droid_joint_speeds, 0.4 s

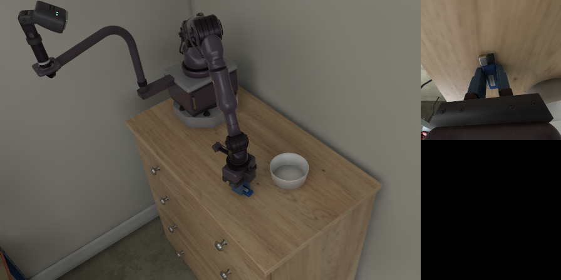R joints 24 57 4 97 -8 27 -28, 397 -150 16, 0 0 -100, -23 97 0, 23. Camera 1063 -607 969, -64 36 -68, 58 81 -11

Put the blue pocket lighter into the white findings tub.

[-0.01, -0.16, 0.01, 0.08, 0.01, 0.09, 0.01, 0.86]
